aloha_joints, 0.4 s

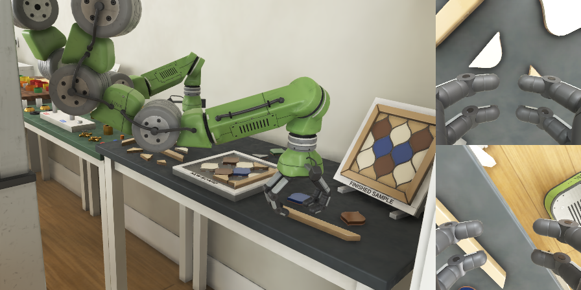R joints 44 -21 74 56 127 139 -66, 367 -473 60, 0 0 -100, -85 52 0, 47, tips 18 -31 131, 18 32 131, -18 32 131, -18 -31 131. L joints -3 24 29 54 129 136 0, 609 169 55, 0 0 -100, 67 74 0, 17, tips 18 16 131, 18 -17 131, -18 -17 130, -18 16 131. Torso joints 745. Base. Camera -346 -955 463, 67 69 -29, 72 -69 3
[-0.050, 0.426, 0.499, 0.935, 2.258, 2.368, -0.003, 0.13, 0.018, 0.016, 0.131, 0.018, -0.017, 0.131, -0.018, -0.017, 0.130, -0.018, 0.016, 0.131, 0.772, -0.374, 1.291, 0.973, 2.225, 2.418, -1.145, 0.37, 0.018, -0.031, 0.131, 0.018, 0.032, 0.131, -0.018, 0.032, 0.131, -0.018, -0.031, 0.131, 0.745, 0.000, 0.000, 0.000]

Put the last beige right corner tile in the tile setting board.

[-0.009, 0.595, 0.338, 0.819, 2.375, 2.185, 0.066, 0.14, 0.018, 0.016, 0.131, 0.018, -0.016, 0.131, -0.018, -0.016, 0.131, -0.018, 0.016, 0.131, 0.596, -0.229, 1.193, 0.926, 2.225, 2.417, -0.964, 0.38, 0.018, -0.031, 0.131, 0.018, 0.031, 0.131, -0.018, 0.031, 0.131, -0.018, -0.031, 0.131, 0.745, 0.000, 0.000, 0.000]
